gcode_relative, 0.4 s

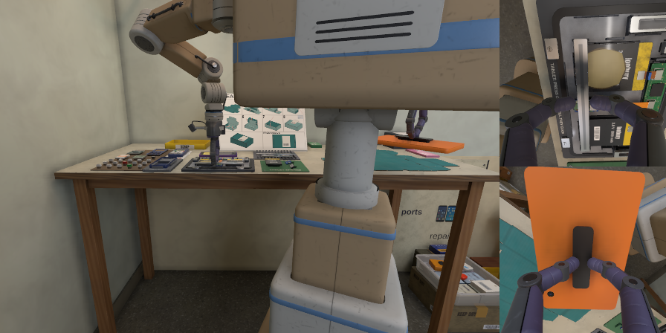R 333 -165 939, 0 0 -100, -87 50 0, 10, tips 0 -13 144, 0 14 145. L 191 434 818, 0 0 -100, 92 39 0, 17, tips 0 17 130, 0 -16 130. Base. Camera -551 -9 1029, 89 38 -25, 39 -92 1

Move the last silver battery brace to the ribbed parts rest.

T1 G91 G1 X0.0 Y0.0 Z0.0 A0.0 B0.0 C0.0 S0.0
T2 G91 G1 X0.0 Y0.0 Z0.0 A0.0 B0.0 C0.0 S0.0
T2 M100 (thumb) 0.0 -3.1 -0.8
T2 M100 (index) 0.0 5.2 -0.8
